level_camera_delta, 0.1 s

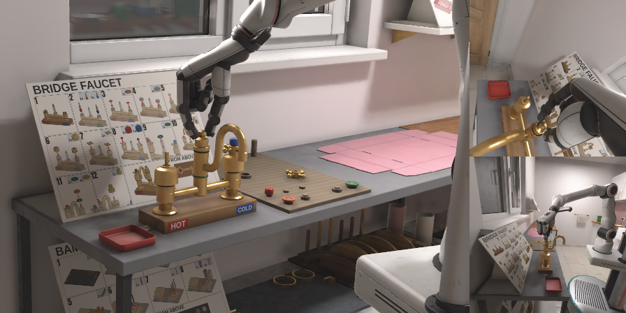R -52 367 1576, 0 100 -1, -100 0 7, 0, tips 6 52 177, 37 80 178, 9 63 100, -14 58 89, -31 58 79. Base. Camera 559, 1 26 97, 100 -4 0

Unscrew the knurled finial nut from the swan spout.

R500500500500500500508t513492500i489507500m499500500r500500499l500500500 B500500500
